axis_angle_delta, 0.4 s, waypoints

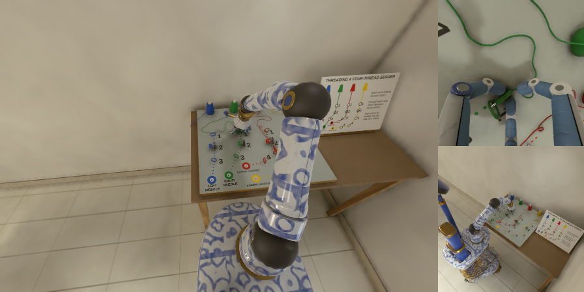R 633 -42 784, 34 1 -94, 50 -85 17, 23, tips 0 -19 132, 17 10 132, -17 9 132. Base. Head -6 51. Camera 15 142 1430, 62 -7 -78, -11 -99 0

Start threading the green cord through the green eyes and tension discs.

position: 0.0 0.0 0.0; gripper: 1.1; thumb: 0.0 0.5 0.0; index: -0.4 -0.3 0.0; middle: 0.4 -0.2 0.0
base: 0.0 0.0 0.0
head: 0.1 0.0
